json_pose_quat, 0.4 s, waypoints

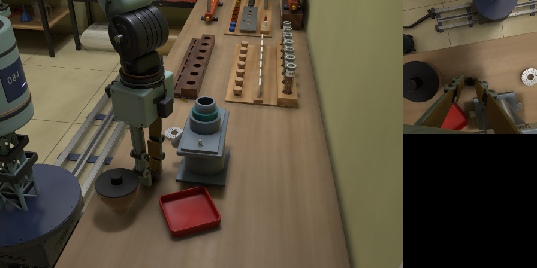R 711 -386 32, 0 0 -100, 29 96 0, 36. Camera 940 -1075 637, -13 81 -57, 99 16 1
{"arm": {"position": [0.711, -0.386, 0.032], "rotation": [0.000, 0.147, 0.989, -0.002], "gripper": 0.036}}

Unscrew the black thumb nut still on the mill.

{"arm": {"position": [0.711, -0.386, 0.054], "rotation": [0.000, 0.151, 0.989, -0.002]}}
